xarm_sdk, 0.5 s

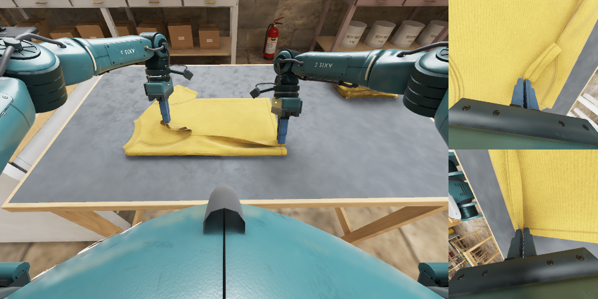R 466 -171 869, -57 1 -82, 82 0 -57, 4. L 556 190 871, -34 0 -94, -94 -1 34, 3. Base. Head 0 52. Camera 104 0 1280, 62 0 -79, 0 -100 0
right.set_servo_cartesian([465.7, -170.7, 869.4, -145.1, -0.2, 89.7])
right.set_gripper_position(33)
left.set_servo_cartesian([556.4, 190.4, 871.2, 159.8, 0.1, -89.4])
left.set_gripper_position(22)
base.move(0.0, 0.0, 0.0)
head.move(0.0, 51.9)

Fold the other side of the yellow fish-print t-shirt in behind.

right.set_servo_cartesian([472.9, -170.7, 867.2, -154.1, -0.1, 89.8])
right.set_gripper_position(211)
left.set_servo_cartesian([568.6, 190.5, 864.5, 163.1, 0.0, -89.4])
left.set_gripper_position(204)
base.move(0.2, 0.0, 0.0)
